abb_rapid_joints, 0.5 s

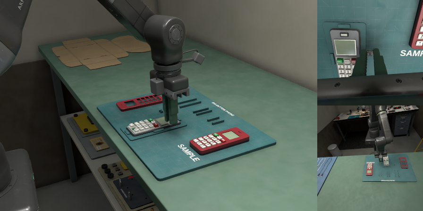R joints -22 45 92 0 42 11, 530 116 49, 0 0 -100, 19 -98 0, 12. Torso joints 455. Base. Camera 197 -777 507, 29 87 -40, 94 -35 -6
MoveAbsJ [-21.8,45.5,92.1,-0.4,42.2,11.0], vmax, fine, tool0;
g_MoveTo 11.9;
Set_torso [455.3];
Set_base [0.0,0.0,0.0];

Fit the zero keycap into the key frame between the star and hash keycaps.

MoveAbsJ [-31.6,40.7,104.3,0.0,34.8,26.7], vmax, fine, tool0;
g_MoveTo 9.0;
Set_base [-0.2,-0.2,0.0];
